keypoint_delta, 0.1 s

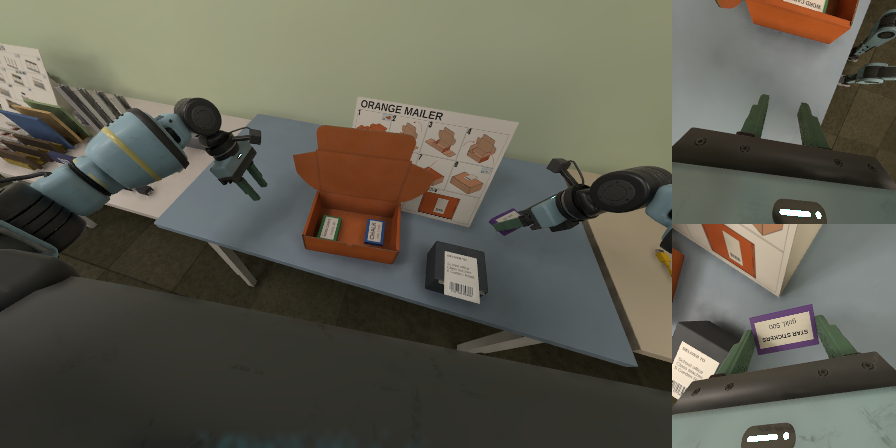R 449 460 335, -17 91 36, 90 0 44, 79. L -209 443 425, 34 94 -7, -20 0 -98, 40. Base. Head 10 55. Camera 1340, 0 82 57, 100 0 0

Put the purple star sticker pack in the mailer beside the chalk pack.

R441500509498498483475499504 L501499500500501500499501500 B500500500
